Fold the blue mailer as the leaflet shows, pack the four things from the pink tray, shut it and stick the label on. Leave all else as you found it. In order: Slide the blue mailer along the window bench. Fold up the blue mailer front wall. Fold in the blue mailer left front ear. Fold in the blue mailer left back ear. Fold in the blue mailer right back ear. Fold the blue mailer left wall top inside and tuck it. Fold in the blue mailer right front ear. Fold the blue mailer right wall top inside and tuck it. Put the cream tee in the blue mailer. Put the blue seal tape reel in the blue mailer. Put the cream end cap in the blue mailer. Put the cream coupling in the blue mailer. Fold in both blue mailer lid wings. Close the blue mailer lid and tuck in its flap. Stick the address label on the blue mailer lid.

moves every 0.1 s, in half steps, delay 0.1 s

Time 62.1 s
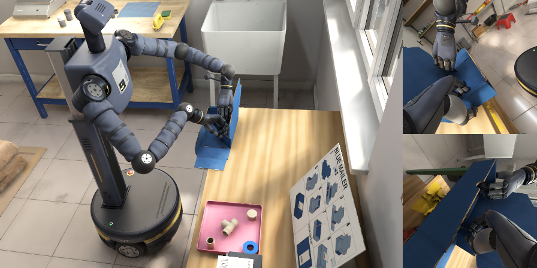C542 R499788567557567452548520586000t516546621i520559626m504556624r488553622l472555609e422756500 L501794613499600494524506597022t516469623i521432625m504431625r487432621l473433609e452742690

L502500499489500502500t501480493m500505498
L502500499488500503500t501479493i500511497r501503500
L502500499488500503500t501478492i499512497
L502498499488500503500i499513496m500506498r500504499
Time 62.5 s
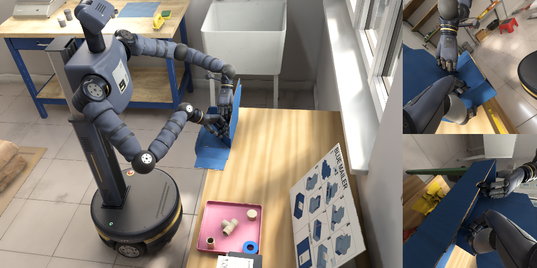C542 R499788567557567452548520586000t516546621i520559626m504556625r488553622l472555609e422756500 L501794613497599487523513596021t516468623i521432625m504432625r488432622l473434609e450743691

Rt502522488 L502498499488500503500t501477491
L502498499488500503500t501477491i500514496r500505499e496502505
L502498499488500503500t501476491m501506498
Rm500500501 L502496499489500502500t501476490i500514496m501506498
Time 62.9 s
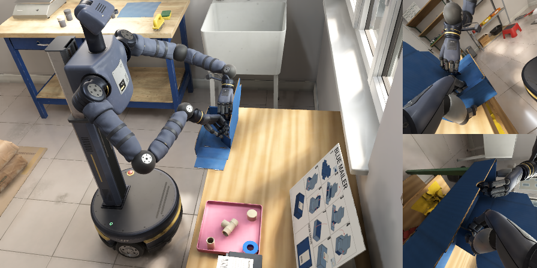C542 R499788567557567452548520586000t516546621i520559626m504556625r488553622l472555609e422756500 L501794614495598479523522595016t516466623i521434625m504434624r487434622l473434609e449744692

L502496499489500502500t501474489i499515495m500507498r500505498l500502500
L502494499489500502500t501474489i499515495m500507498r500505498
Rt500520490i500477490m500494496 L501494497489500502500t501474489i499515495m500507498l500502500
L501496497489500502500t502475488i499514495m500506498l500503500
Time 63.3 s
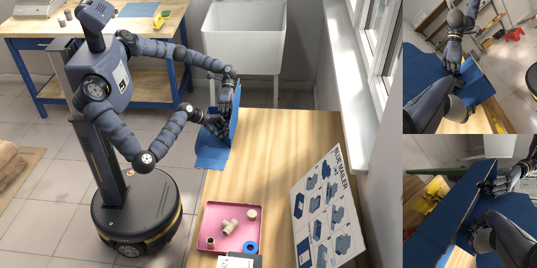C542 R499788566557567452548520585000t516546621i519559626m504555625r488553622l472555609e422756500 L501793615494596473522528593006t516460621i521440624m504438623r487437620l472435609e448746692

Rt501521489i501476489m500498498 L502496496t501477489i499513495m500506498r501503499
L502500496502500499500l501503499
L502506496511500498500t501477489l501504499
L501512494517500496500r500502500
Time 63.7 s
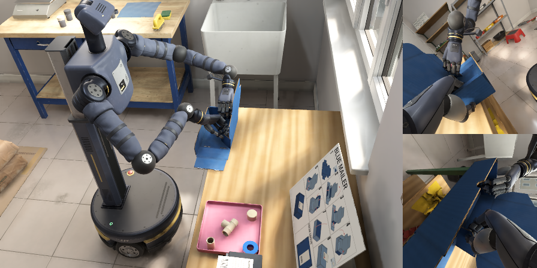C542 R499788566557567452548520585000t516546621i519560626m504555624r488553622l472555609e422756500 L501794615494597475523526594004t516459621i521440624m504440623r488439620l473437609e448746692

R499508503 L501516494520498494500t501476489i500513495l500502500
L501522494523498495500t501477489
Rt502522488m500499500 L501528494522500497500r500503499
L501528494516500499500t503476488i498515495r500502500
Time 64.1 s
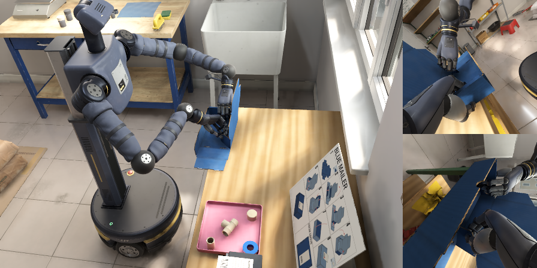C542 R498788566557567452548520585000t516546621i519560626m504555624r488553622l472555609e422756500 L501795615498599489523511597003t516458621i522440624m504440623r488439620l473438609e451743691

hold
L501528497
hold
hold
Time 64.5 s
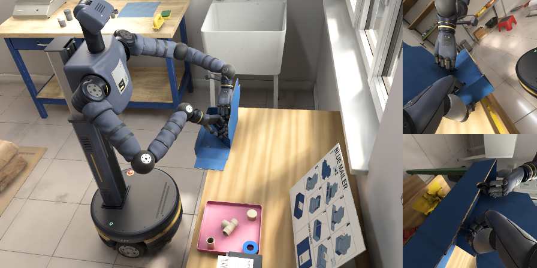C542 R498788566557566452548520585000t516546621i519560626m504555625r488553622l472555609e422756500 L501795615499600492523508597003t516458621i520440624m504439623r488439621l473438609e451742691

Rt501520490i500478490m500499500
Rt500509496i501490497
Rt500499500i501500500m500501500
Rt501498500i501502500m500502500r500502500l500502500
Rt500498500i500502500r500503500l500503500
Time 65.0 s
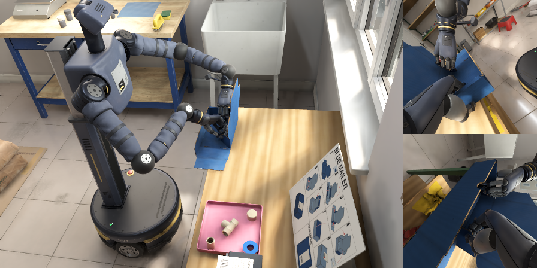C542 R498788567557567452548521586000t515544621i519561626m504556625r488553622l472555609e422756500 L501795615499600492523508597003t516458621i520440624m504439623r488439621l473438609e451742691

hold
Rt501500500i501501500m500502500r500502500l500502500
R503498498t501498500i500502500m500503500r500503500l500503500
R501488497t501499500i500501500m500502500r500501500l500501500
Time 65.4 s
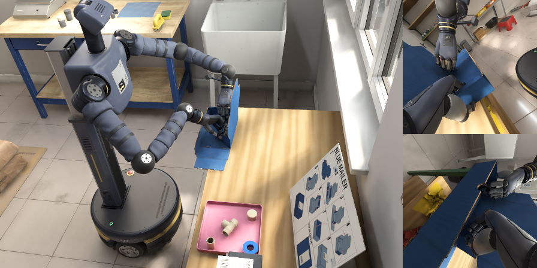C542 R498788567557567452547521586003t516543621i519563626m504559625r488557622l472558609e422756500 L501795615499600492523509597003t517458621i520440624m504439623r488439621l473438609e451742691

R498474497t500490501i501502499m500505500r500508500l500507500 L501522497
R493462497t499490502i501499499m500502500r500505500l500506500 L499516496
R491460494503504501500t499483502i501504499m500506500r500509500l500508500 L501510494t502480491i500513495m500504499
R489464490507510500500t499493502i501502500m500503500r500504500l500504500 L499502496t501484493i500511496
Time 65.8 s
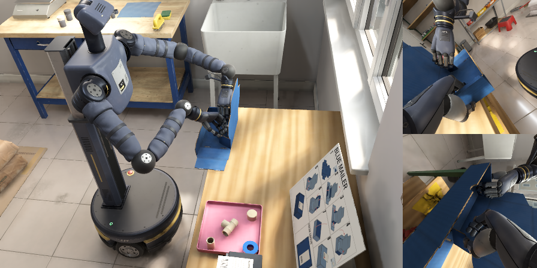C542 R496782567557567453547521586016t516533623i520564625m503563625r488563622l472565609e423754499 L501795614499600492523508597003t516458621i520440624m504439623r488439621l472438609e451742691

R487474487514518500500t499493501i501505500m500506500r500506500l500506500 L499496496t501492497i500505498m500502499r500501500
R486484485522526500500t500499500i501503500r500503500l500504500 L498488497t500499500i500501500m500500499r500499500
R483490485524532501500t500496500i500505500m501506500r500505500l500506500 L498480497502498499500t500501500i500499500m500499500r500498500l500498500
R483492485526534500500t500498500i500502500m501502500r500502500l500502500 L499476498t500499500i500501500m500501500r500500499l500499500
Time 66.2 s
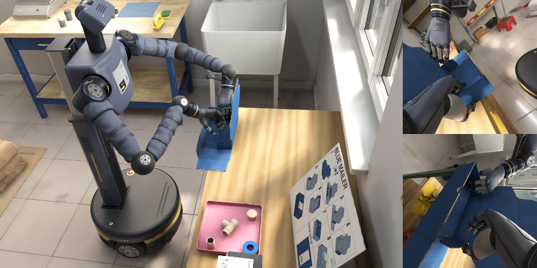C542 R493777564549573453560510579029t515525624i521569625m504569625r488569622l472571609e420756498 L501793614498600493523507597006t516460622i520438625m504438623r488438621l473438609e451741691

R483494485526534500500t500494500i500505500m500505500r500505500l500505500 L500462500504500499500t500500499i500500499m500499500r500499500l500498500
R485494484526534500500t500498500i500502500m500502500r500502500l500502500e482514502 L500442500506500498500t500500499r500499500e513466508
R485494481527536501500t500494500i500505500m500505500r500505500l500505500 L497438492508500497500t500510501i500493500m500492500r500493501l500492500
R484494479527536501500t500498500i500502500m500502500r500502500l500502500 L494446483509500499500t499515502i500491501m500492501
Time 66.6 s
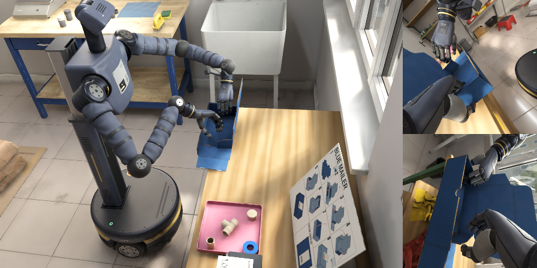C542 R489776560537583458579496561038t515521624i521573625m504573625r488574622l472576609e415760498 L501783614500600496523504597009t516461621i520437624m504437623r488437621l473436609e454735692

R484494482526534500500t500494500i500506500m500506500r500506500l500506500 L487470458t499513502m500495501l500494500
R484494482526534500500t500498500i500502500m500502500r500502500l500502500 L480496437i501499500m500500501r500498500
R484494482526534500500t500494500i500506500m500506500r500506500l501505500 L481524434t500502501i501501500
R482494480526534500500t500498500i500501500m500501500r500501500l501501500 L488542446m500500501
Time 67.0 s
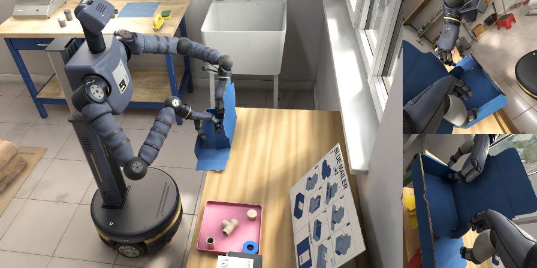C542 R485774557527591467592485536048t515516624i521578625m504578625r488579622l472581610e410765500 L498778604500600500523500597030t515475624i521430625m504431625r488431622l473428609e457735686

R485494481524534501500t500494500i500506500m500505500r500506500l500505500 L493564459
R488498482525534503500t500499500i500501500m500501500r500501500l500501500 L498590468
R491500479527534501500t500494500i500506500m500506500r500506500l500505500 L502606477t499481499e490540478
R517508501496494501500 L513510498501500502500t498477500i500493500m500493500r500493500l500493500
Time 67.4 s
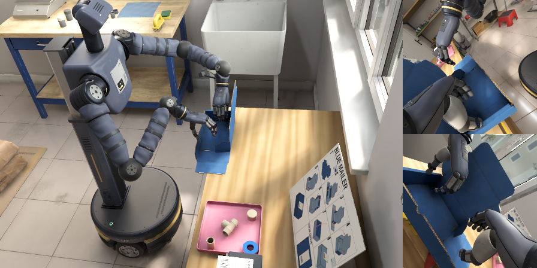C542 R479772553521596480598480508056t515511624i521583625m504582625r488583622l472585610e405769502 L497779595503600503522496598056t518502624i521430625m504430625r488430621l473428609e460735678

Rl500503499 Lt496468499
Lr500494500
R498496504 L496504505t500501500l500498500
Rl499504499 L491490501t501508501
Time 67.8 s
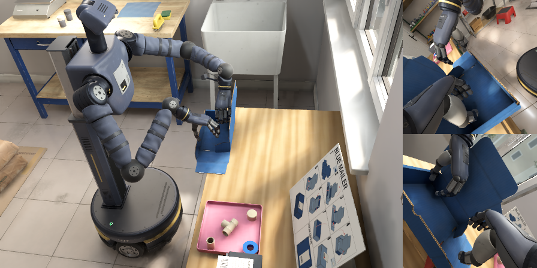C542 R483774554522595477597481515065t515507624i521587625m504587625r488587622l473586610e407768501 L499781595502600505522495597035t514474623i521424625m503424626r488423622l473422609e460735680

R495500496501502502500t500502500i500499500r500498500l499502499 Lt501501501i500504500m501505500r500504500l500505500
R495502484511510502500i500498500m500498500 L502510496497498502500r500505500
R486498471520520501500t500499500i500501500m500501500r500501500l500502499 L497518492i500504500m500505500r500505500l500505500
R478494462524524501500m500501500l500502500 L487526484496496501500t500499500i499500500m500501500r500504500l500503500
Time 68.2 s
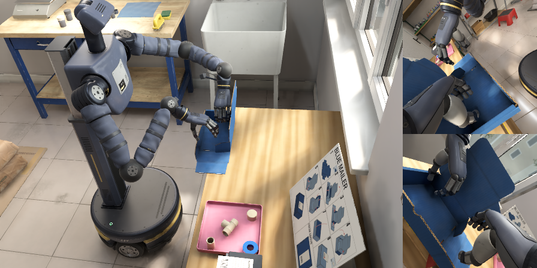C542 R481773552520596481598481509063t515508624i521586625m504586625r488586622l472588609e404768500 L498782595501600502521498598034t515476625i521427625m504428626r488427622l473426609e459736680

R474494460524524501500t500496500i500503500m500503500r500504500l501501500 L482532476494494499500t500495499i500502500m500502500
R479502464520522501500i500503500m500503500l500502500 L486538475496494501500t499500500i500503500
R485514474517518501500t501497500i500503500m500503500r500503500l500503499 L489538479497494502500t500497500i500501500
R491532487510512501500t501497500i500503500m500503500r500503500l500503499 L494536487497496502500t500502500i500502500
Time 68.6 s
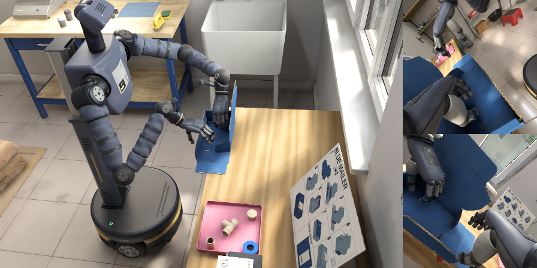C542 R476773544517598494598482489070t515505624i521589625m504589625r488590622l472591609e395770497 L495789590501600499517501598029t515474624i521430625m504430625r488430622l473428609e457741678

R496548498t500497500m500503500l500503499 L496528493i500501500
R498558504t500497500i500503500m500503500r500503500l500503499 L498526497
R499554506500500500500 L499524498
R499534503 L499516498
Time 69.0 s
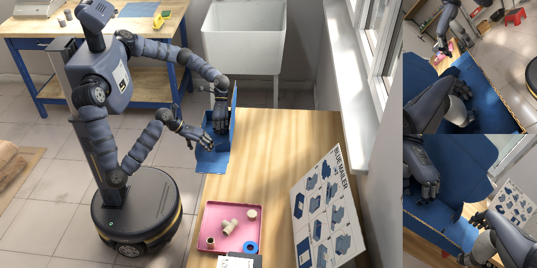C542 R475784544517599497597483484076t515501624i521593625m504593625r488593622l472594607e388772498 L494794588500600497516503599030t515476624i521431625m504430625r488430622l473428609e456744677

R501512502
hold
R502502499
R503500498 Lt500499501
